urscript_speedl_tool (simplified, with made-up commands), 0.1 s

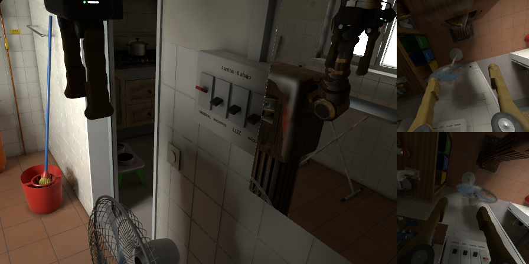R -123 118 349, 3 100 3, -60 0 80, 61. L -457 112 609, 0 100 0, -60 0 80, 100. Camera 1649, 3 41 91, 100 -8 0

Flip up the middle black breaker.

right: speedl(in_tool([-0.138, 0.070, 0.117, 0.01, -0.73, -0.01]), a=5)
right: rq_move(201)
left: speedl(in_tool([0.000, 0.000, 0.000, 0.00, 0.00, 0.00]), a=5)
left: rq_move(0)
